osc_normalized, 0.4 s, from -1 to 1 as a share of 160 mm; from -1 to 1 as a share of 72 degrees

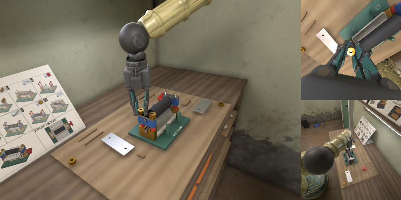R 777 -157 144, 0 0 -100, -93 -38 0, 21. Base. Camera 519 302 464, 38 -79 -48, -91 -40 -5

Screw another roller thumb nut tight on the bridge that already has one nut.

[-0.001, -0.001, -0.002, 0.002, -0.005, -0.634, 0.82, 0.000, 0.000, 0.000]
